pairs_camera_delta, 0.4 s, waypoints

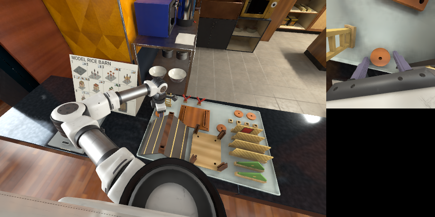R -21 27 780, -1 62 79, 25 76 -60, 66. Base. Head 8 52. Camera 649, 0 -61 -79

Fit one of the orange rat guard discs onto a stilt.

position x=+0 y=+0 z=+1 rotation rx=+0.1 ry=+0.0 rz=+0.0 grip=-21 | base forward=+0 left=+0 turn_left=+0.0
